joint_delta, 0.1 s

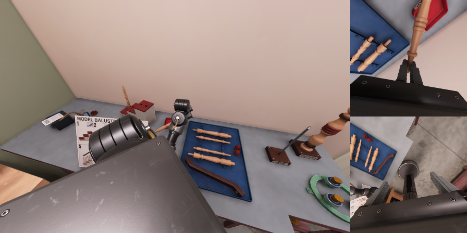R joints 139 14 -102 99 -84 47 173, 444 -108 565, 0 0 -100, 0 -100 0, 110. L joints 13 11 33 114 11 -95 127, 484 573 202, 48 35 -80, 4 91 42, 9. Torso joints 938. Base. Head 60 42. Camera 92 72 758, 37 64 -67, 87 -50 0

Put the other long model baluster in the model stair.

L494496571534521530468491 B500500500
